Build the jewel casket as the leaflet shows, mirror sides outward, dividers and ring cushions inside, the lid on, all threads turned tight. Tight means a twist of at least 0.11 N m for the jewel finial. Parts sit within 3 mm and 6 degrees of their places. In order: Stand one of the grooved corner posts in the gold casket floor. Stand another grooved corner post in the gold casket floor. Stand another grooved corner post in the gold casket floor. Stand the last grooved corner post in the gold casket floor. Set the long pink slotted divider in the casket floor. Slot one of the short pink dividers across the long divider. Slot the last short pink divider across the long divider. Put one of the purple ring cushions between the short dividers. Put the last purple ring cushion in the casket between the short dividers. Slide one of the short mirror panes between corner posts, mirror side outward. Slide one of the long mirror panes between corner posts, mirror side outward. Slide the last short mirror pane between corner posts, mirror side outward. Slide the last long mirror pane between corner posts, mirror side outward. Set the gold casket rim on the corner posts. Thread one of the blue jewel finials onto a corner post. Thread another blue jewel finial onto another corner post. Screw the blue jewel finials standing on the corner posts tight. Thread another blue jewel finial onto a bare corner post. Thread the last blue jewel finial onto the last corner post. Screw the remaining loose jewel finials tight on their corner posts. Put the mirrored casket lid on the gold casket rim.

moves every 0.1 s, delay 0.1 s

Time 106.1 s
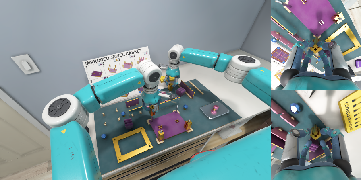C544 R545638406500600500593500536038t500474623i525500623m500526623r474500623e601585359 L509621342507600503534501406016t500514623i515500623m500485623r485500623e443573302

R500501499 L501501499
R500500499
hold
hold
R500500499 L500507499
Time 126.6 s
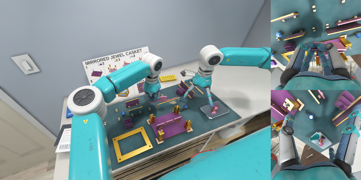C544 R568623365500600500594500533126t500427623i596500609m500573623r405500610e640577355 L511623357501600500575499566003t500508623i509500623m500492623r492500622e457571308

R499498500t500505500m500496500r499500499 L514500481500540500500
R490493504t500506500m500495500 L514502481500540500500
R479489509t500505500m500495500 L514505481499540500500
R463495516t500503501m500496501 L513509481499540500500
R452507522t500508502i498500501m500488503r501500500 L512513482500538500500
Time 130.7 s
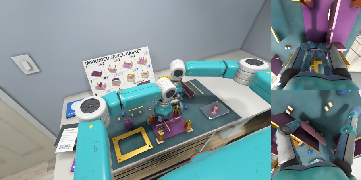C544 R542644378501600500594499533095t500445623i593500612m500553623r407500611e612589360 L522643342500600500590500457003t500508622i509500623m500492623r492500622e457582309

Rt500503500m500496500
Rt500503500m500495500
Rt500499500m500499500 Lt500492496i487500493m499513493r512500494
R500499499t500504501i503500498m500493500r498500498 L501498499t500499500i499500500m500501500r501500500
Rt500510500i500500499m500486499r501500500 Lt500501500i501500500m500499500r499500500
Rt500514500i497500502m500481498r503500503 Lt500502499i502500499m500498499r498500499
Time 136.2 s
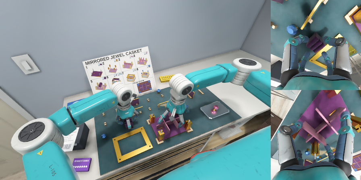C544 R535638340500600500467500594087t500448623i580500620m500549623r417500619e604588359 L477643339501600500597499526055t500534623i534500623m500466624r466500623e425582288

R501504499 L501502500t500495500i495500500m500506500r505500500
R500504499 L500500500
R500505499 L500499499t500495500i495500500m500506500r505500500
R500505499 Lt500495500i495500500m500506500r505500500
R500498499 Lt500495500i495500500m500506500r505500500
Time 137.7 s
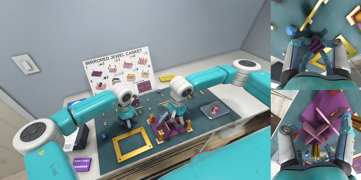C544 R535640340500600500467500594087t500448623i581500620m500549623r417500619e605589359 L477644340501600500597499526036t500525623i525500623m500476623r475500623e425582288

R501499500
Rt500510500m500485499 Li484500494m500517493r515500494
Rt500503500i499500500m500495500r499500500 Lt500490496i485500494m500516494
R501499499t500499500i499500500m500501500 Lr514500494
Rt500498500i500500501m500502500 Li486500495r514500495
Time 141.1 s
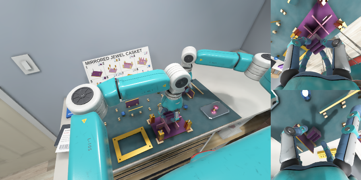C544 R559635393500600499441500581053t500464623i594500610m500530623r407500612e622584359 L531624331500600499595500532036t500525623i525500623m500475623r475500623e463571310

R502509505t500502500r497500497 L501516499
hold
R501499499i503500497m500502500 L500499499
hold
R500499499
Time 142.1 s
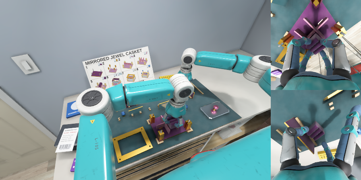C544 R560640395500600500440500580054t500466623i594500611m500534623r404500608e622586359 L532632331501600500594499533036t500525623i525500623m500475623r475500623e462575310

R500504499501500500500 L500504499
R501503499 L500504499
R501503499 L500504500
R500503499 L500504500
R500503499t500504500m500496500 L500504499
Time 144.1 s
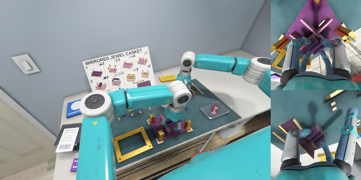C544 R560643395500600500440500580037t500475623i588500615m500525622r412500615e622588359 L532639331501600500594499533036t500525623i525500623m500476623r475500623e462579310

Rr506500504 L500496499t500501500i501500500m500500501r499500500
Ri496500502r506500503 Lt500502500i502500500m500499500r498500500
Ri496500502r506500503 Lt500503500i503500500m500498500r497500500
Ri495500503r506500503 Lt500503500m500497499
Lt500502500
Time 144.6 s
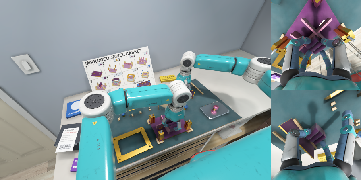C544 R560643395500600500440500580037t500475623i581500619m500525622r421500620e622588359 L532638331501600500594499533041t500528623i528500623m500473623r472500623e462578310

Ri496500502r504500502 Lm500497500r499500500
Ri498500501 L501497499r499500500
L501496499
hold
L500498499
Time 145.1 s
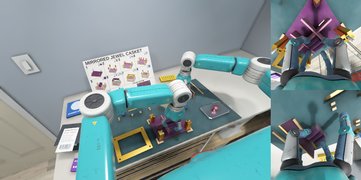C544 R560643395500600500440500580037t500475623i578500621m500525622r425500622e622588359 L532637331501600500594499533045t500529623i529500623m500471623r471500623e462578310

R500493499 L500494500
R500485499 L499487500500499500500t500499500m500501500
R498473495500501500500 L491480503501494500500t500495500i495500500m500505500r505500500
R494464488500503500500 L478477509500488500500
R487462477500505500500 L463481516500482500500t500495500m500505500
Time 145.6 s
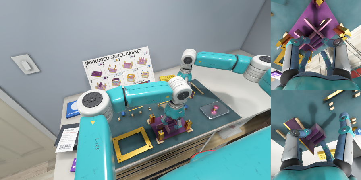C544 R559636394500600500441500580037t500475623i578500621m500525622r425500622e622583359 L529632332501600501592498539041t500527623i527500623m500473623r473500623e458574309

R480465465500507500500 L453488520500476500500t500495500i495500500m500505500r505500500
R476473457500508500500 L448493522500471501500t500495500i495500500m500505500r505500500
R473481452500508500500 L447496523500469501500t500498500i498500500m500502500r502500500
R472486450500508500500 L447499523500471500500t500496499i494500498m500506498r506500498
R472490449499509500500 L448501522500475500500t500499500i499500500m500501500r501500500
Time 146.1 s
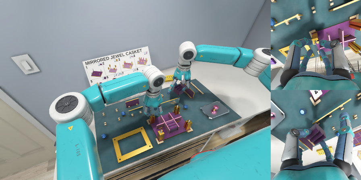C544 R547622374500600501452499588037t500475623i578500621m500525622r425500622e615577360 L504627345500600501563499578029t500520623i521500623m500478623r478500623e443573302

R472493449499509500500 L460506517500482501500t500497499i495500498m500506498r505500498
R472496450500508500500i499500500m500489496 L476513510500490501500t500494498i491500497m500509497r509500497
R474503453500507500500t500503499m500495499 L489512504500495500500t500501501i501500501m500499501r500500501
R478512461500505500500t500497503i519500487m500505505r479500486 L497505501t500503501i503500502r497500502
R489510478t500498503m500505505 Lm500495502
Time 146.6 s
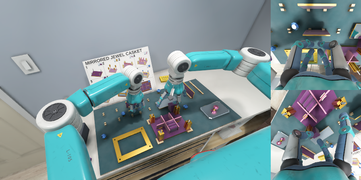C544 R531621349501600501465499594015t500484620i577500621m500512618r424500622e600578359 L488632352500600500542500591019t500517622i516500622m500484622r484500622e439575299

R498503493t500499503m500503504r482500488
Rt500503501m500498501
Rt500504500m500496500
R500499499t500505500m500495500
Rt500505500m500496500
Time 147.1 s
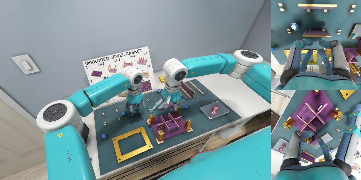C544 R529623346501600501466499594017t500484623i596500609m500514623r403500608e599578359 L489632352500600500543500591026t500520623i519500623m500481623r481500623e439575299

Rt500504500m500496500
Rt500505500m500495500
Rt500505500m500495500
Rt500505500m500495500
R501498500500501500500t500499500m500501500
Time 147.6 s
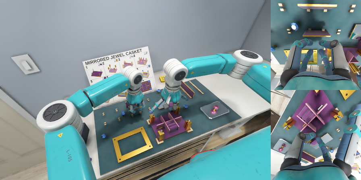C544 R529623346501600501466499594003t500492623i596500609m500508623r403500608e599578359 L489632352500600500543500590026t500520623i519500623m500481623r481500623e439575299

R503493506501509498500t500487500m500513500
R506488515501520497500t500479500m500522500
R508492524500534495500t500479500m500522500
R511499531500546492500e504489500
R512506533499552491500e502488499
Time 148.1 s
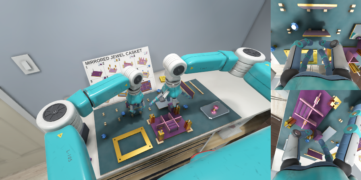C544 R532621353507600500503500600041t500472623i596500609m500526623r403500608e600574359 L489632352500600500543500590026t500520623i519500623m500481623r481500623e439576299

R511510531497554492500
R509518525496554493500
R509528521495552494500
R506528515495543496500
R504526507496532497500
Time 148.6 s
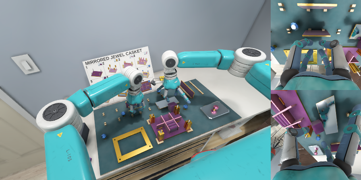C544 R538632368511597479588500548050t500468623i596500609m500532623r403500608e602579359 L489633352500600500543500590026t500520623i519500623m500481623r481500623e439575299

R501516502498518499500
R500506500
R500499499500501500500
hold
R500499499
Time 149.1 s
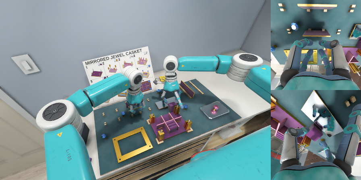C544 R538637368508597475595500532050t500468623i596500609m500532623r403500608e602582359 L489632352500600500543500590026t500520623i519500623m500481623r481500623e439575299

R501504499
R502511499500499500500
R501514498
R500513499
R500508499
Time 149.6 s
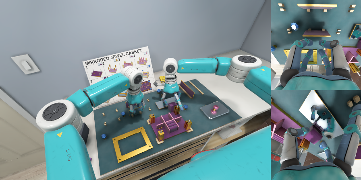C544 R538642368509597475594500533050t500468623i596500609m500532623r403500608e602585359 L489632352500600500543500590026t500520623i519500623m500481623r481500623e439575299

hold
hold
Rt500503500m500497500
Rt500505500m500495500
Rt500505500
Rt500502499m500497499
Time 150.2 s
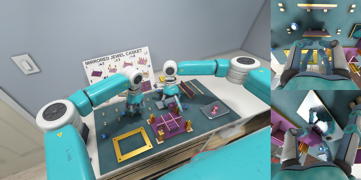C544 R538644368509597475594500533043t500472623i596500609m500529623r403500608e602586359 L489632352500600500543500590026t500520623i519500623m500481623r481500623e439575299

Rt500510497i498500502m500485495r502500502
Rt500502499i499500500m500497499r501500500
Rt500508498i498500501m500489497r502500501
Rt500514494i496500503m500481492r504500503
Rt500516493i495500504m500478490r505500504
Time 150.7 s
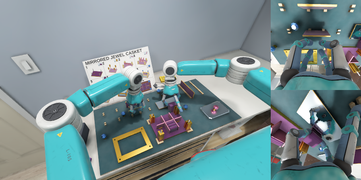C544 R538643368509597475594500533037t500475622i593500612m500525622r407500611e602586359 L489632352500600500543500590026t500520623i519500623m500481623r481500623e439575299

Rt500514494i496500503m500480491r505500504
Rt500512496i497500502m500483493r505500504
Rt500511496i498500501m500484494r505500503
Rt500510496m500485494r505500503
Rt500509497i501500499m500487496
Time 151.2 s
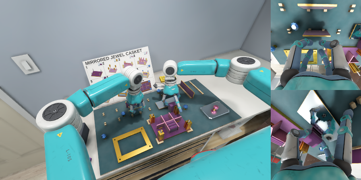C544 R538643368509596475594500533036t500476623i583500619m500525622r412500615e602586359 L489632352500600500543500590026t500520623i519500623m500481623r481500623e439575299

Rt500508497m500489496r506500504
R500497500t500507498i503500498m500490497
R500495500t500506498m500491497
R500492501t500505498m500492497r505500503
R500489501i505500497m500493498r503500502
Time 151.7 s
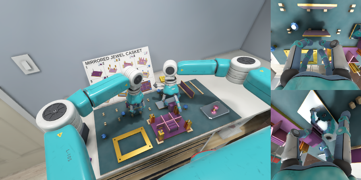C544 R538642368509597475594500533037t500475623i581500620m500525623r416500618e602585359 L489632352500600500543500590026t500520623i519500623m500481623r481500623e439575299

R500486501t500503499i506500496m500495499r501500500
R500484501i506500496r499500499
R500484500i505500496m500495498r498500498
R500486500i504500497m500495498
R500491499r498500499
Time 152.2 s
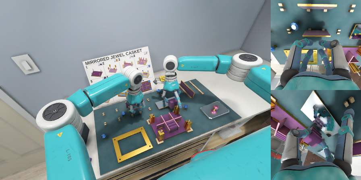C544 R538635369509597475594500533038t500475623i586500616m500526623r417500618e602581359 L489632352500600500543500590026t500520623i519500623m500481623r481500623e439575299

R500495499i504500497r498500499
Rt500504499m500494498
Ri502500498m500493498r501500500
Rt500505498i501500499r502500501
R500489500
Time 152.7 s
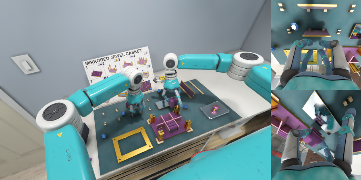C544 R538634369509597475594500533037t500475623i587500616m500525623r416500617e602581359 L489632352500600500543500590026t500520623i519500623m500481623r481500623e439575299

R501477500501500500500m500494498
R508467500505500502500t500504499
R517464499510500504500t500505499m500493498
R531473501516500506500
R541488502520500508500
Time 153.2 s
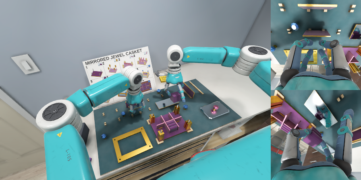C544 R543621370505599486594500533037t500475623i585500617m500525623r417500618e613572359 L489632352500600500543500590026t500520623i519500623m500481623r481500623e439575299

R546503502522500509500t500504499m500495499
R546513502523500509500t500503499i504500497m500496499r498500499
R538524501523500509500t500502499i505500496m500497499r497500498
R529533500521500508500t500501499i506500495m500497499r495500497
R517534498516500506500i506500495m500498499r495500497
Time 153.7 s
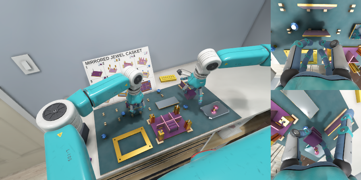C544 R565627372490595528594500533038t500475623i586500617m500526623r415500617e644574353 L489632352500600500543500590026t500520623i519500623m500481623r481500623e439575299

R508528498510500504500i507500495r495500497
R503517499505500502500t500503499m500495499
R501506499502500501500t500506498i504500497m500491497r501500500
Rt500508497i499500501m500488496r504500502
Rt500507498i496500503m500490497r506500504
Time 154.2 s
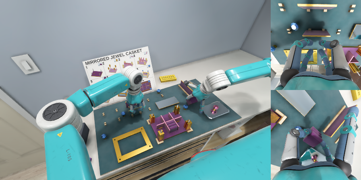C544 R568638371485590541594500533037t500475623i591500613m500525623r412500615e647579352 L489632352500600500543500590026t500520623i519500623m500481623r481500623e439575299

Rt500506498m500492497r506500504
R500500499t500505499m500493498
R500502499t500504499m500494498r504500503
R501503499m500495498r501500501
R501503500t500503499i501500499m500496499r499500499
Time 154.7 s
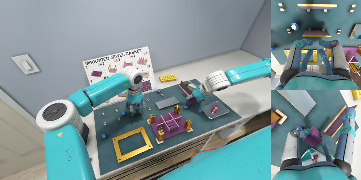C544 R568639371486590541594500533037t500475623i588500616m500525623r417500619e647580352 L489632352500600500543500590026t500520623i519500623m500481623r481500623e439575299

R500503500i502500498m500497499r497500497
R500503499t500502499i503500498r495500496
R500503499i501500499m500498499r494500496
R500503499i501500499m500497499r495500497
R500502499t500504499i501500499m500495499
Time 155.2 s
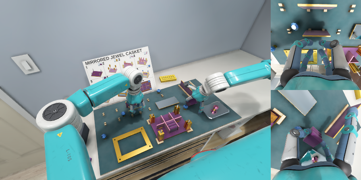C544 R568641372486590541594500533038t500474623i589500614m500526623r413500615e647581352 L489632352500600500543500590026t500520623i519500623m500481623r481500623e439575299

Rt500506498i498500501m500491497r501500501
Rt500507498i495500503m500490497r505500503
Rt500506498i494500504m500492497r506500504
Rt500505499i494500503m500493498r506500503
R501499497502500501500t500504499i496500502m500494499r503500502
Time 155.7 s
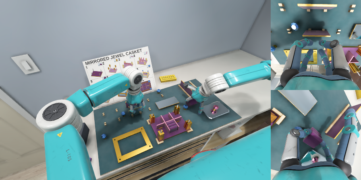C544 R568642371486590541594500533037t500475623i585500617m500525623r416500617e647581352 L489632352500600500543500590026t500520623i519500623m500481623r481500623e439575299

R502498494503500501500i499500501m500495499r500500501
R503498492503500501500t500503499i502500499m500496499r498500499
R503498492503500501500t500502499i504500498m500497499r497500498
R504499492502500501500t500501499i505500497r493500495
R504499492i506500496m500498499r491500494
